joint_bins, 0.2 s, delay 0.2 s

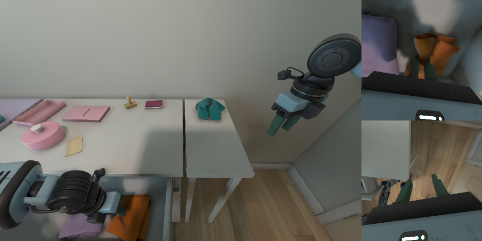R joints 147 55 -106 104 105 -91 28, 503 -302 955, 0 1 -100, 33 -94 0, 50. L joints 116 60 -120 132 -114 53 -104, 348 210 703, 1 -25 -97, -1 -97 25, 13. Torso joints 336. Base. Head 0 42. Camera 221 0 1244, 74 0 -67, 0 -100 0

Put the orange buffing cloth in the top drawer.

128 128 128 128 128 128 128 116 129 132 128 129 130 128 124 82 128 128 128 128 128 128
